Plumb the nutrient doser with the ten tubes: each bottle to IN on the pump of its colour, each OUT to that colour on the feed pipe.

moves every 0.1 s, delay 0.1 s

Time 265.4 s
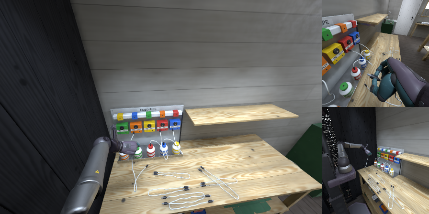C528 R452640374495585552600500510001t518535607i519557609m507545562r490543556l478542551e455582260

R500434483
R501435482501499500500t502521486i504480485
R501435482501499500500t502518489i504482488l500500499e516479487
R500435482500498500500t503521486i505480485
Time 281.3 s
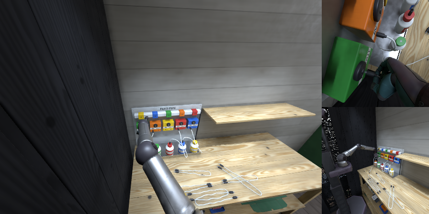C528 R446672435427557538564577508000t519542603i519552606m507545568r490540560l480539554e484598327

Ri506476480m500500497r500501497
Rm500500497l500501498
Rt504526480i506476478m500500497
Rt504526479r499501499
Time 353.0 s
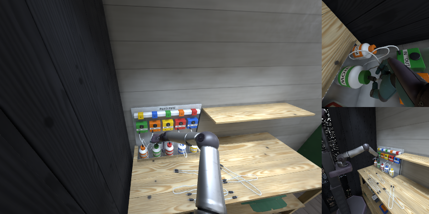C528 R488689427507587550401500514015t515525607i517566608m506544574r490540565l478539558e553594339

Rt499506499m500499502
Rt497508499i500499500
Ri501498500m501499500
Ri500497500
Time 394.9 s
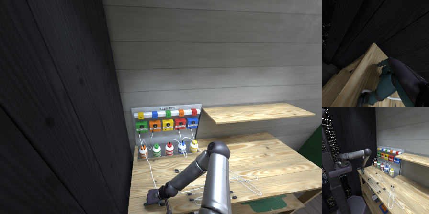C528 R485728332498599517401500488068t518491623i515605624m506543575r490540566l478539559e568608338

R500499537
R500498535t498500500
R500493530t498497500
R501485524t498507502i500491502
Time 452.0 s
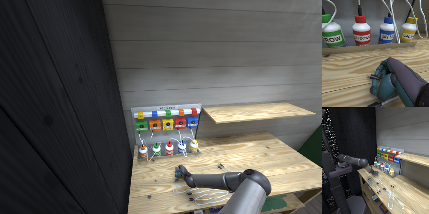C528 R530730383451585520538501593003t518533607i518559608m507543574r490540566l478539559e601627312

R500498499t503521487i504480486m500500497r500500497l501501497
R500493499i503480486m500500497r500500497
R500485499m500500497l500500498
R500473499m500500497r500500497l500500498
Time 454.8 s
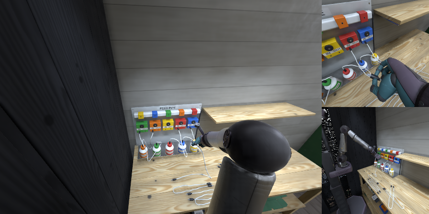C528 R556642384449582525569522569001t518535606i519557608m507545563r490542556l478542551e543540285

R526433498496512505500
R519432495496512505500
R508432492496512505500
R491438488497512505500
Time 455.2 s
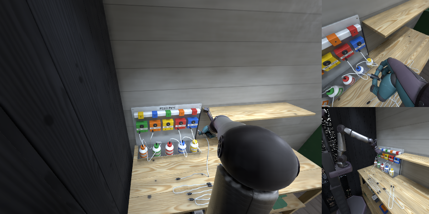C528 R565617384449581529578530555001t518535606i519557608m507545563r490542556l478542551e535537275

R470450483497512505500
R452465479497512505500
R440480477497512505500
R435491476497512505500
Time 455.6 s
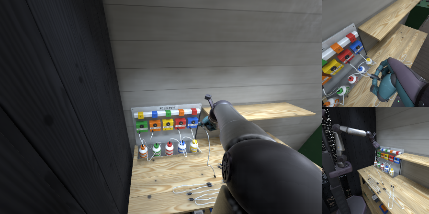C528 R557602380448579533582535544001t518535606i519557608m507545563r490542556l478542551e533536266

R433498476497512506500
R433501477498512506500
R433502477498512506500
R433503478498512506500
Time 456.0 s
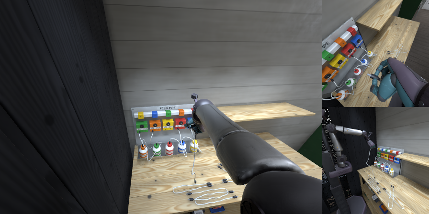C528 R535600373449577538585542532001t518535606i519557608m507545563r490542556l478542551e532535255

R432503479498512506500
R432503483498512506500
R432504492499511506500
R441505509499509506500
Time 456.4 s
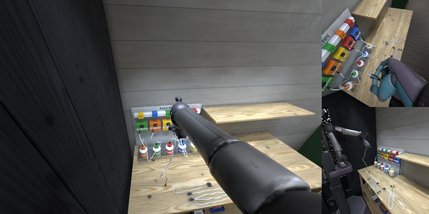C528 R512601366449575543586548519001t518535606i519557608m507545563r490542556l478542551e534536251

R459506532499506506500
R482507551499503505500
R502509563499501504500
R516512565500500504500
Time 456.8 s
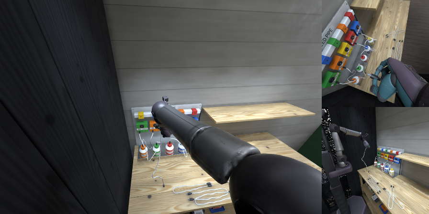C528 R496603374449572547584553511001t518535606i519557608m507545563r490542556l478542551e532535264

R524517564500500504500
R528524559500500504500
R531533553500500504500
R530542545501500504500
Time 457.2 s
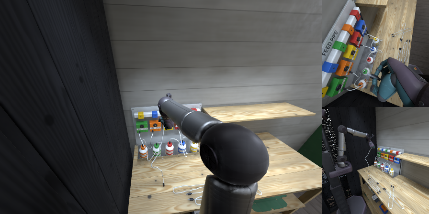C528 R501608395446570546582556510001t518535606i519557608m507545563r490542556l478542551e529539283

R529551537501500504500e510517543
R524558529500500504500
R519563523500500504500
R512567518500500503500
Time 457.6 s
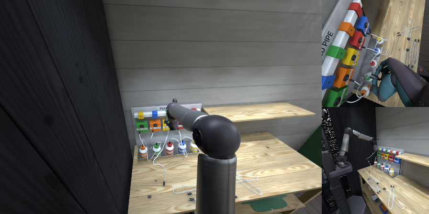C528 R510624409443568546579560510001t518535606i519557608m507545563r490542556l478542551e531544298

R507568514500500503500
R502569513500500503500
R499568516
R497557515500501502500
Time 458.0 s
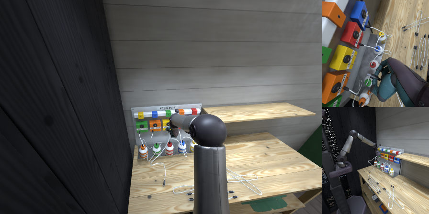C528 R513647415440566545577563510001t518535606i519557608m507545563r490542556l478542551e533552311

R497535511
R499515504
hold
hold
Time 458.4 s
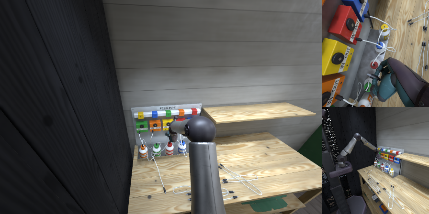C528 R512662420439565545576565510001t518535606i519557608m507545563r490542556l478542551e532560319

hold
hold
hold
R501499499
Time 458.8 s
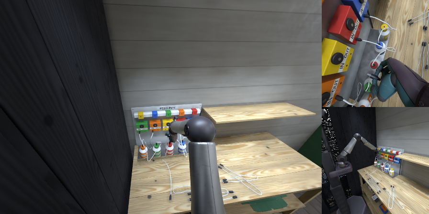C528 R512662420439565546576564510001t518535606i519557608m507545563r490542556l478542551e532560320

R502499499t501520488i504479485m500501499r499501500
hold
hold
hold
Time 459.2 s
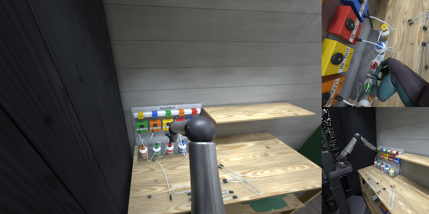C528 R512662420439565546576564510001t518535606i519557608m507545563r490543556l478542551e532560320

hold
R498513516e502518517
R495525535
R492528553
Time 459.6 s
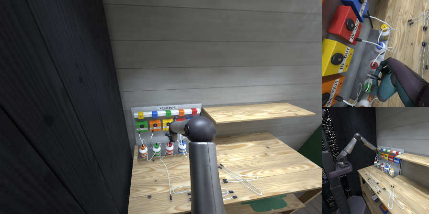C528 R512663421439565546576564510001t517535606i519557608m507545562r490543556l478542551e532561321

R492520559
R494510543
R498503522
hold
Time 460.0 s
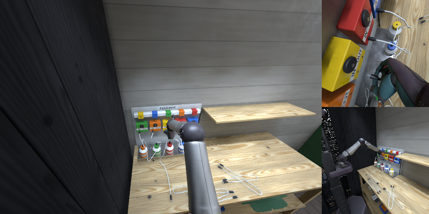C528 R510671438439565545576565509001t517535606i519557608m507545562r490543556l478542551e531576333

hold
hold
hold
hold
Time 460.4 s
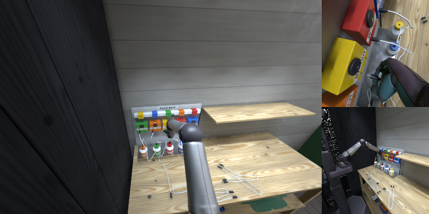C528 R509671440439565546576565510001t517535606i519557608m507545562r490543556l478542551e530578334

hold
hold
hold
hold
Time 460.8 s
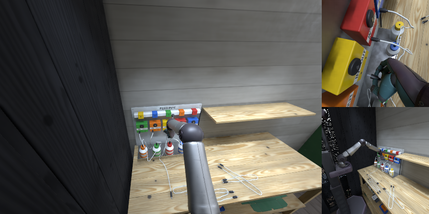C528 R509671440439565546576564510001t517535606i519557608m507545562r490543556l478542551e530578334

hold
hold
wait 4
R500499500
R499500503500502500500
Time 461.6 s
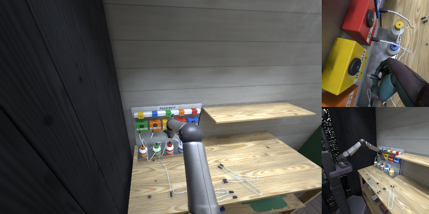C528 R509671440439565546576564510001t517535606i519557608m507545562r490543556l478542551e530578334

R497502508499504500500
R495503511499506500500
R495503511498506500500
R496501509499505500500
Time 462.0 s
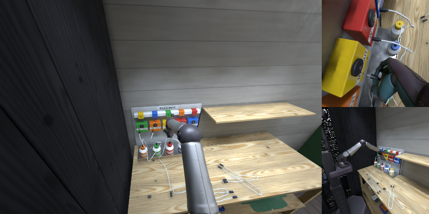C528 R508671443441565547576565506001t517535606i519557608m507545562r490543556l478542551e528581336

R498500505t503520487i504479485
hold
R501499500
hold
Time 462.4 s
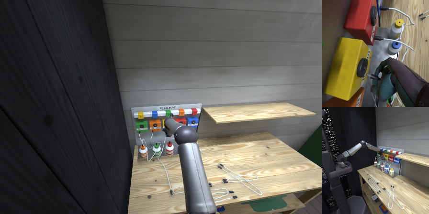C528 R507672445443566549576565502001t517535606i519557608m507545562r490543556l478542551e526584337

hold
hold
R501499500
hold
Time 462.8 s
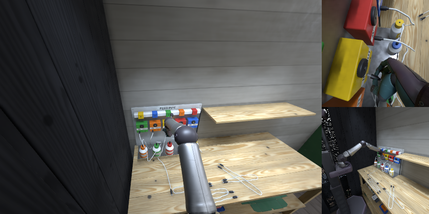C528 R507672445443566549576564502001t517535606i519557608m507545562r490543556l478542551e526584337

R501499501
R501499502
R502498502
R502497502500501500500
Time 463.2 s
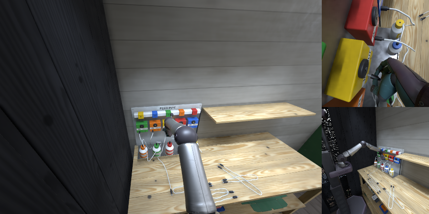C528 R507672446443566549576564502001t517535606i519557608m507545562r490543556l478542551e526585337

R503496501
R503495501499501500500
R503495501499501500500
R503494502499501500500
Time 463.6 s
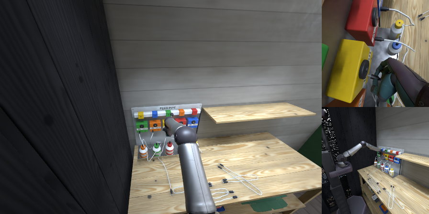C528 R508672446443566549576564501001t516535606i519557608m507545562r490543556l478542551e526585338

R503494502499502500500
R503493503499502500500
R502494503499503499500
R501496504498503499500
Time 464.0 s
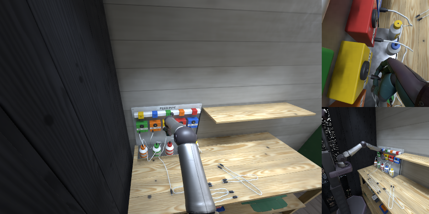C528 R508671447444568548577564498001t515535606i519557608m507545562r490543556l478542551e526586338

R500497504
R501497505499502500500t506520487
hold
hold
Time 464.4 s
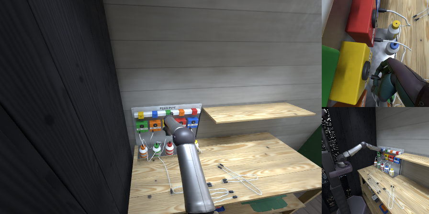C528 R508671448446569548577564495001t515535606i518557609m507545562r490543556l478542551e525588339

hold
hold
hold
hold
R502497504502499500500t506525481i506475479
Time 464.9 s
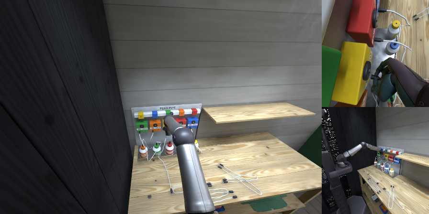C528 R508671448446569548577564494001t516535606i519557608m507545562r490543556l478542551e525588339

R502497504503497501500t507526480i507474478
R502497505504496501500
R503497505505496501500t507526480
hold
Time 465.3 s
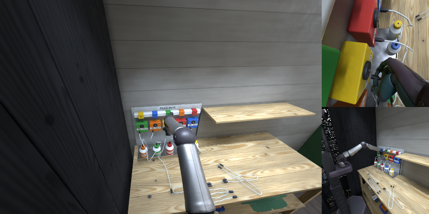C528 R508671448445568548577564498001t516536606i518558608m507545562r490543556l478542551e525588339

R503497505503498500500
R504498502505495501500
R505498500508491501500t505521486i505478484
R505498499507492501500t502508496i502491496
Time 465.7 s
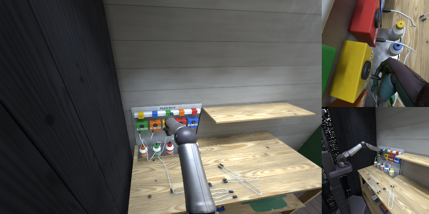C528 R508671448442565549576564505001t516536606i518558608m507545562r490543556l478542551e527586339

Rt500499500i500501500
Rt499497500i499503500
Rt499496501i499504500
Rt500497500
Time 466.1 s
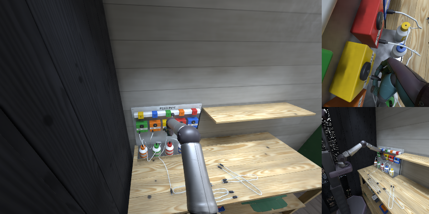C528 R509671448439563549576564512004t516533606i518559609m507545562r490543556l478542551e529584337

Ri500502500
Rt501500499i500502499m500499503r500499502l500499501
R500499497i500501499m500499506r500497503l500500503
R499500491500501500500t501501500r500498506l500499503
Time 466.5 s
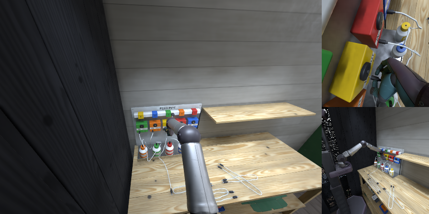C528 R509671447439563548576564512007t516531606i518562608m507545564r490542557l478541551e529583337

R497500486499502499500m500500506r500500504l501498506
R497500487m500500506r500500503l501499504
R497501491t501500500m500499505r500500502l500500503
R499501496499500500500r500500502l500500502
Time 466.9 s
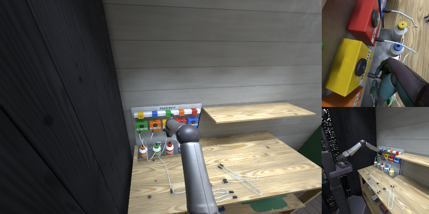C528 R508671444440563549576564510006t517532606i518563608m507544572r490541562l478540557e528581336

Rr500500502
Rt500504500i500495500m500500501r500500503l501499502
Ri501495500
Rt500504500i501495500
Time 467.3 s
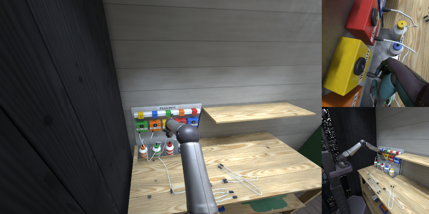C528 R508671444440564548576564510004t517533606i518561608m507543573r490540565l478539559e528581335

Ri500500499
hold
Rt500501500
Rt500500499i500496499
Rt501509494i502488494m500500498r500500498l500500498
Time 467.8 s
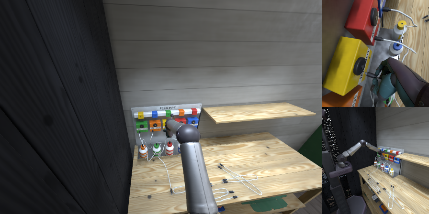C528 R508671444440564548576564510000t517536606i518560607m507543574r490540566l479539560e528581335

Rt503518487i505479487m500500497r500500497
Rt504526480i506474479m500500497l501500497
Rm500500497r500500497
Rt504524482i506477482m500500497r500500497l501501497
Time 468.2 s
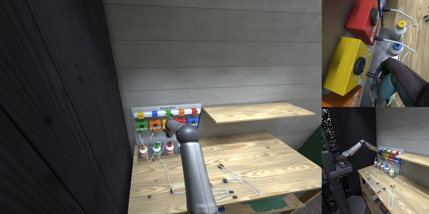C528 R507672444440564548576564510000t518540604i519554606m507544571r490540563l479539557e528581335

Rm500500497
Rm500500497r500500497l500500498
Rt504524483i506476482m500500497r500501497l500500498
Rt504524482m500500497l500500498
